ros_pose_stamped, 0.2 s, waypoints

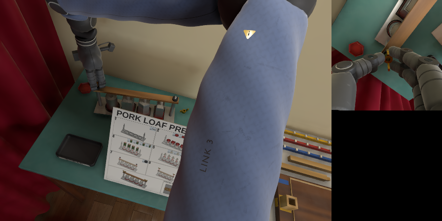R 765 75 989, -1 0 -100, -82 -57 0, 6, tips 0 -15 176, 15 12 178, -15 15 178. Base. Camera 284 -190 1608, 56 -2 -83, 16 -98 13
pose: {position: {x: 0.7645, y: 0.0751, z: 0.9893}, orientation: {x: 0.885, y: -0.465, z: -0.003, w: 0.001}}
gripper: {position: 0.0060}
thumb: {thumb_x: 0.0000, thumb_y: -0.0150, thumb_z: 0.1760}
index: {index_x: 0.0152, index_y: 0.0116, index_z: 0.1776}
middle: {middle_x: -0.0152, middle_y: 0.0153, middle_z: 0.1779}
base: {forward: 0.0000, left: 0.0000, turn_left: 0.000}

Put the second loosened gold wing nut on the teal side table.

pose: {position: {x: 0.7646, y: 0.0748, z: 1.0065}, orientation: {x: 0.885, y: -0.465, z: -0.003, w: 0.000}}
gripper: {position: 0.0000}
thumb: {thumb_x: 0.0000, thumb_y: -0.0084, thumb_z: 0.1733}
index: {index_x: 0.0152, index_y: 0.0067, index_z: 0.1757}
middle: {middle_x: -0.0152, middle_y: 0.0092, middle_z: 0.1758}
base: {forward: 0.0000, left: 0.0000, turn_left: -0.001}
